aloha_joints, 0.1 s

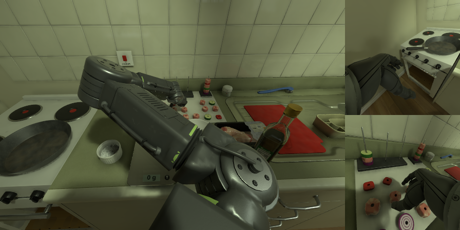R joints 107 -1 117 109 -57 -25 -22, 410 -596 57, 39 -10 -91, -24 -97 0, 35, tips 13 7 105, 13 71 105, 6 36 62, -8 33 55, -18 34 50. L joints 113 89 -96 125 87 -60 59, 460 296 210, 9 -46 -88, -98 -18 0, 72, tips 13 3 104, 18 -82 105, 4 -82 105, -11 -82 102, -23 -83 89. Torso joints 748. Base. Head -58 40. Camera 99 -70 498, 41 -65 -64, -85 -53 0
[1.976, 1.557, -1.681, 2.185, 1.524, -1.044, 1.032, 0.90, 0.013, 0.003, 0.104, 0.018, -0.082, 0.105, 0.004, -0.082, 0.105, -0.011, -0.082, 0.102, -0.023, -0.083, 0.089, 1.872, -0.024, 2.049, 1.895, -0.998, -0.443, -0.379, 0.43, 0.013, 0.007, 0.105, 0.013, 0.071, 0.105, 0.006, 0.036, 0.062, -0.008, 0.033, 0.055, -0.018, 0.034, 0.050, 0.748, 0.000, 0.000, 0.000, -1.011, 0.696]

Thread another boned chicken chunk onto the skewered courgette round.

[1.976, 1.559, -1.680, 2.186, 1.524, -1.044, 1.031, 0.90, 0.013, 0.003, 0.104, 0.018, -0.082, 0.105, 0.004, -0.083, 0.105, -0.011, -0.082, 0.102, -0.023, -0.083, 0.089, 1.870, -0.026, 2.049, 1.900, -0.994, -0.446, -0.383, 0.43, 0.012, 0.007, 0.105, 0.013, 0.071, 0.105, 0.006, 0.037, 0.062, -0.008, 0.033, 0.054, -0.018, 0.033, 0.050, 0.748, 0.000, 0.000, 0.000, -1.009, 0.697]
